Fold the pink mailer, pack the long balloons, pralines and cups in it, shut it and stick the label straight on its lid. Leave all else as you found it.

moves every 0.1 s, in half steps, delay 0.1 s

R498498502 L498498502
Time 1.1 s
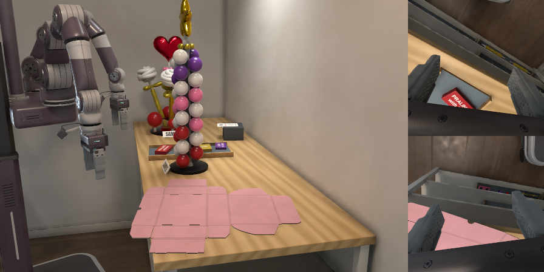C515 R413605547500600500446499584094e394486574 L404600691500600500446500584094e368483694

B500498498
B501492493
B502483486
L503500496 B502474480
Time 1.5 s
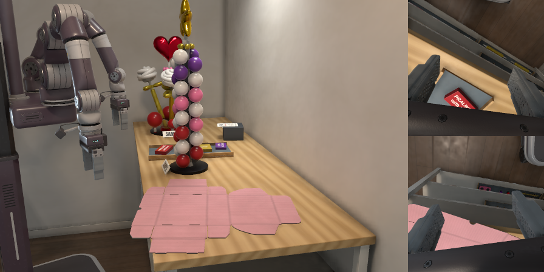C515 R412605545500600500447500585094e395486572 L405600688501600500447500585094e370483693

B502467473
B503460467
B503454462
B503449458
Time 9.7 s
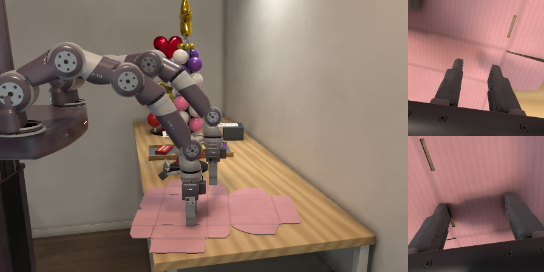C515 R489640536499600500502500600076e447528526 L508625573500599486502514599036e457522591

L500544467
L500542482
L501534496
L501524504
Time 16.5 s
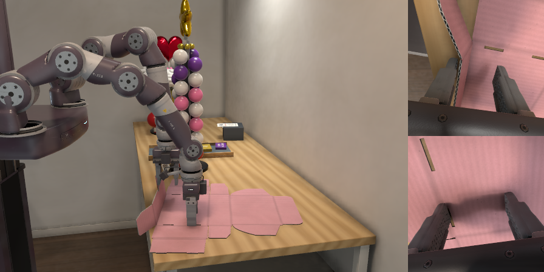C515 R489640536500600500503500600076e447528526 L467627581500600500600500498050e448503585

hold
hold
hold
L504526533500502500494
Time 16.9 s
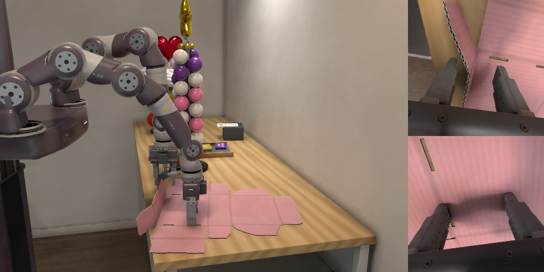C515 R489640536500600500503500600076e447528526 L465628583500600500600500498050e449503587

L509550567500504500500
L515544576
L526524566
L546508536
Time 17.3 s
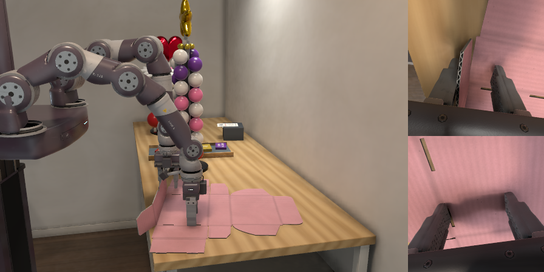C515 R489640536500600500503500600076e447528526 L468636596499600499600501496044e453510596

L562502504
L567500479
L559500461
L544500441
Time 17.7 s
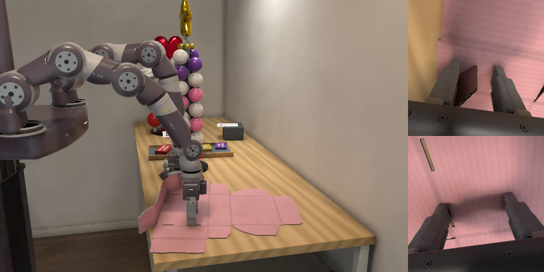C515 R489640536500600500503500600076e447528526 L480637596499600500600501496044e455514599

L528498428
L505498425
L485498432
L470500445
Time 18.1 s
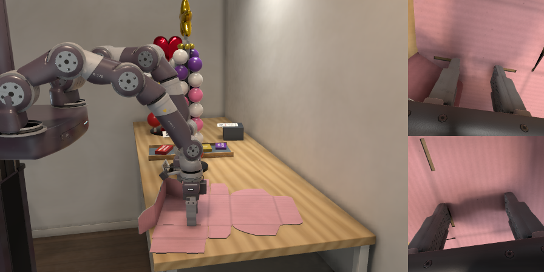C515 R489640536500600500503500600076e447528526 L485636581499600500600501496044e454517589

L461500458
L461500472
L465500483
L479500492
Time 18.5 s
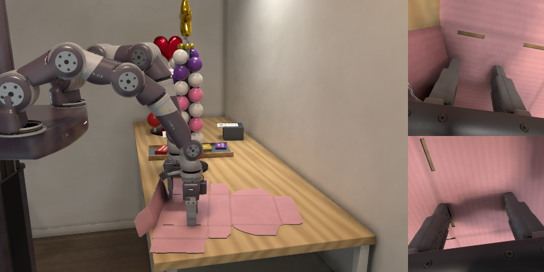C515 R489640536500600500503500600076e447528526 L477636573500600500600500496044e452515581

L498500498500496502492
L540496496497472504500
L576494495497444504500
L583492502495434505500
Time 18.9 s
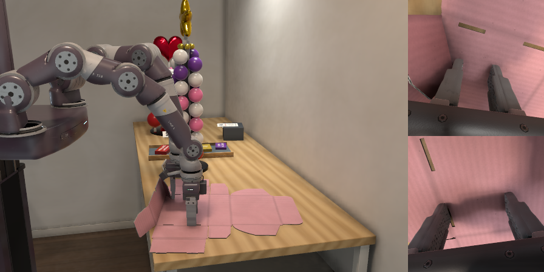C515 R489640536500600500503500600076e447528526 L481636572498600499599502511036e452516581

L577486515495432505500
L571482532495430503500
L564480547495432503500
L557482560495432503500
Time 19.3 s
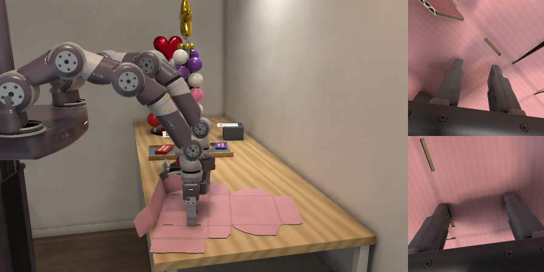C515 R489640536500600500503500600076e447528526 L498633577497600494580506559036e455522587

L552486567497432504500
L544494574497432505500
L538504575495432505500
L524518562495432503500
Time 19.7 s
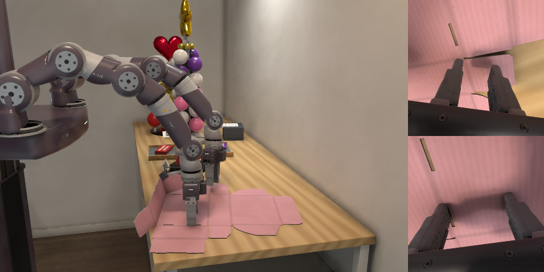C515 R489640536500600500503500600076e447528526 L508630592497599489540512591036e458527599

L511532545497438504500
L504532521500462502500
L501526504500486500500
L500520498
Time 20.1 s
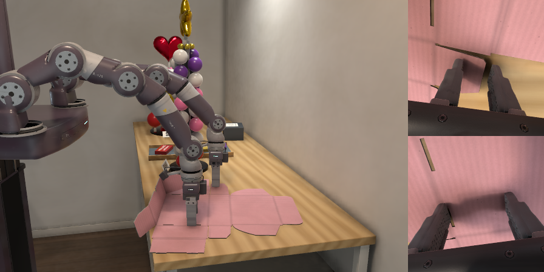C515 R489640536500600500503500600076e447528526 L511637600499599486504514599036e458535606

L498516498
L500510498
hold
hold
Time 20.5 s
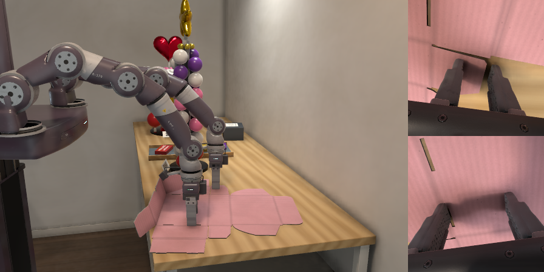C515 R489640536500600500503500600076e447528526 L511638600500599486503514599036e458538606

L498508491
L498508487
L498508481
L496506477
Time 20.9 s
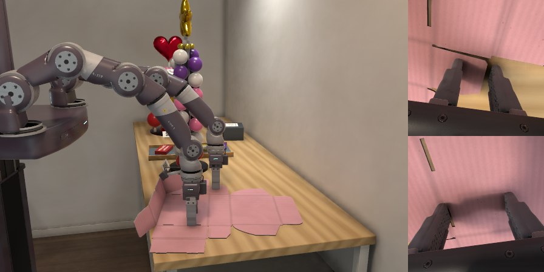C515 R489640536500600500503500600076e447528526 L511638600500599487503513599038e458537606

hold
L498502487
L498492489
L498482487
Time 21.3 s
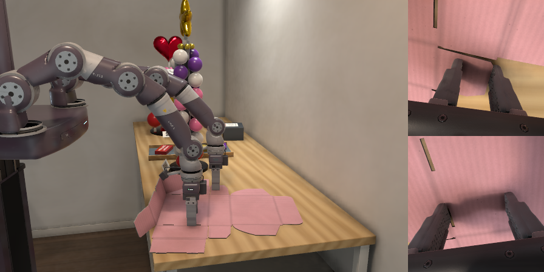C515 R489640536500600500503500600076e447528526 L511638598500599487503513599038e458537605

L497468483
L498460479
L498460471
L497462463
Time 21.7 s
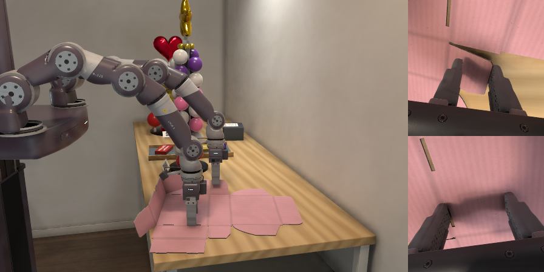C515 R489640536500600500503500600076e447528526 L511631596500599487503513599038e458530604

L497464455
L498466451
L497476442
L497486434
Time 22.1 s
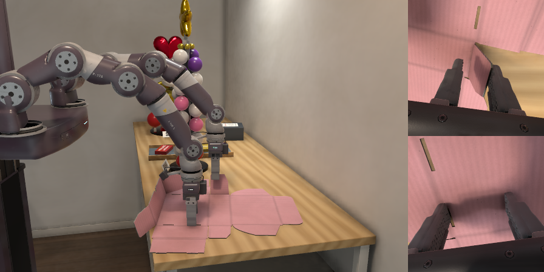C515 R489640536500600500503500600076e447528526 L510624586500599486504514599036e457523599

L497502432
L497516434
L498530440
L498540451
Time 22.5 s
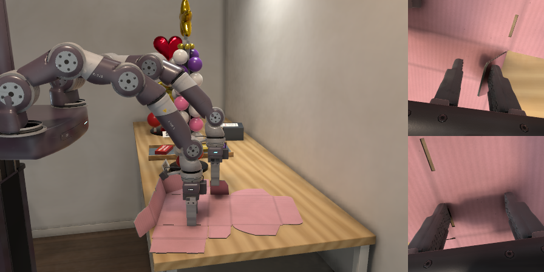C515 R489640536500600500503500600076e447528526 L509625572499599486504514599036e457524591

L498544467
L498542481
L499534496
L499524504
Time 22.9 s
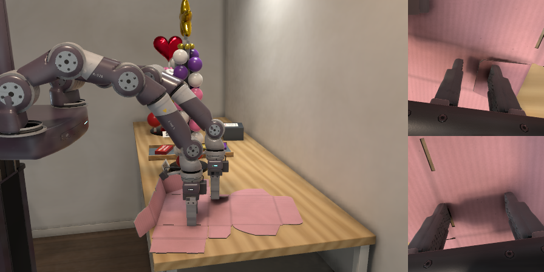C515 R489640536500600500503500600076e447528526 L509634566499599486504514599036e456534586

L501514506
L499506506
L493484515508500500500
L481462525516500499500
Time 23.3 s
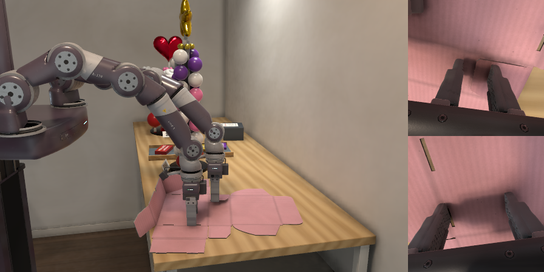C515 R489640536500600500503500600076e447528526 L509636567500599487504513599036e456537586

L446454516518500500500
L418464504516502501500
L439478500510502500500
L476492499
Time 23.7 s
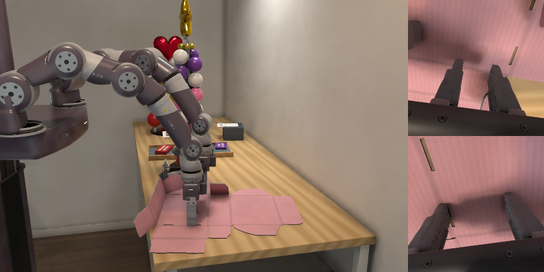C515 R489640536500600500503500600076e447528526 L497628569501600498504502600036e454520583

L496498501502500502500
hold
hold
hold
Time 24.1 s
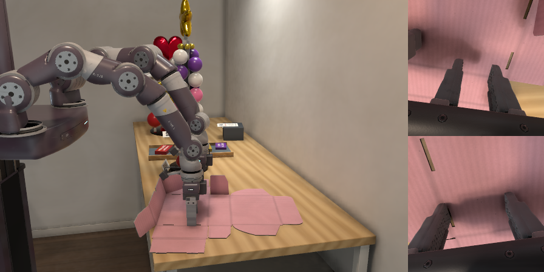C515 R489640536500600500503500600076e447528526 L496628570500600499504501600036e453517582

hold
hold
L486514499500500500540
L470528498500500500540
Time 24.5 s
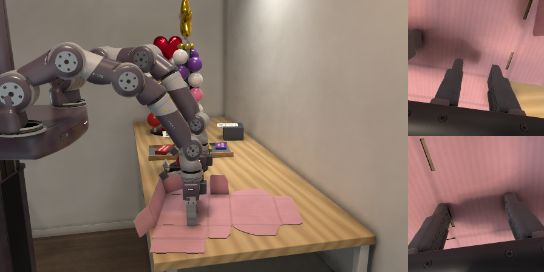C515 R489640536500600500503500600076e447528526 L496628569500600499504501600038e453517582

L464534499500498500540
L465532499500498500518
L480528500
R492516498 L492526500
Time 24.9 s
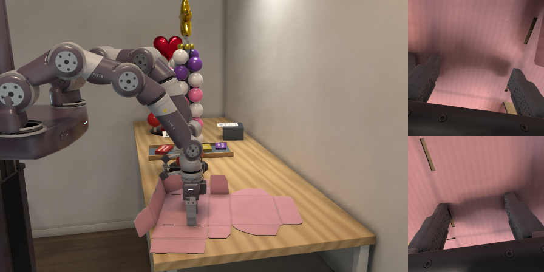C515 R489640536500600500503500600076e447528526 L488635569500600499503501600094e452519581

R492500498 L498518500
R487482493500498502460 L500512500
R461480468498498508460 L498508500
R432488440497500516460 L496508499
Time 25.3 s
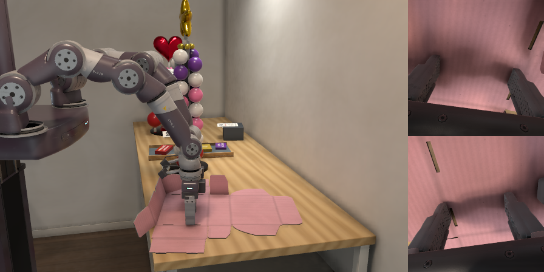C515 R488637534499600500502500600059e447526525 L488639569500600500503500600094e453522580

R419498427498502520460 L498510500
R419500425498502522465 L496512499
R417500424500502522500
R420500431500502522500
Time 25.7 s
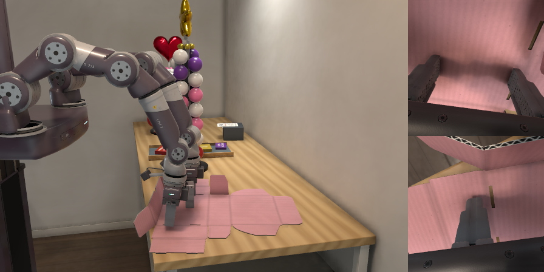C515 R470637519484599499503502600000e446520517 L488639569500600500503500600094e453523580

R428500461499500514500
R440500494499500506500
R447498518
R453498530498500502500
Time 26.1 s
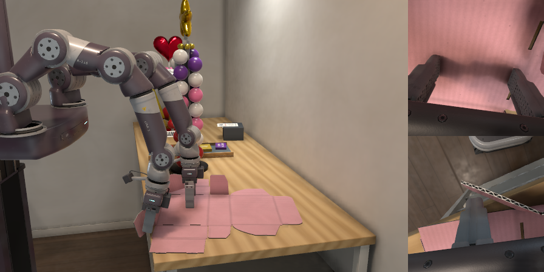C515 R456637512476597499503502600000e444517511 L488639569500600500503500600094e453523580

R460500537496500501500
R473500533496498501500
R500500500500500502500
R530500463504500501536 L498512500500500500500
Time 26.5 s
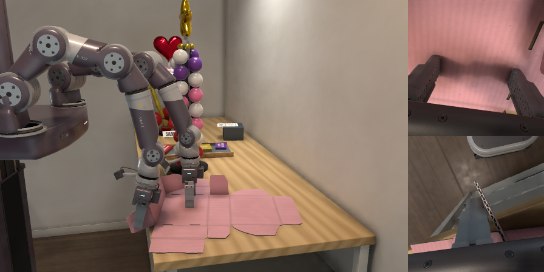C515 R449637519476597496503505600000e441515518 L488639569500600500503500600094e453523580

R555498448509502496500 L498512500
R571496449510502490500
R580496465509502485500
R585496482507502485500
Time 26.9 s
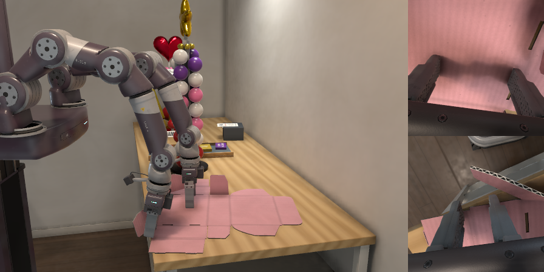C515 R462637509480598503504498600036e444517509 L488639569500600500504500600094e453523580

R595496494507500485500
R602498498507500485500
R606498501507500487500
R608496501507502485500
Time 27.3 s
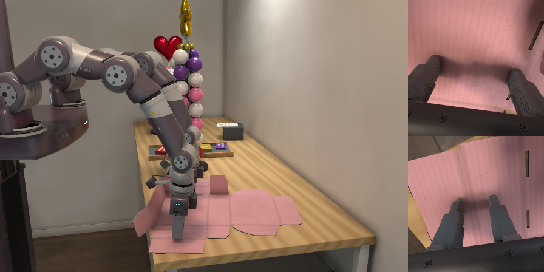C515 R483636507490599509504492600036e447522505 L488639569500600500504500600094e453523580

R608496501507502485500
R600500501507500487500
R563510502504500491500
R522518504
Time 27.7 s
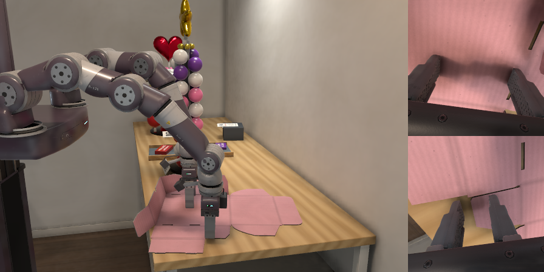C515 R505636507499599514504486599036e452534503 L488639569500600500504500600094e453522580

R504520503
R500516502
R500508500
hold
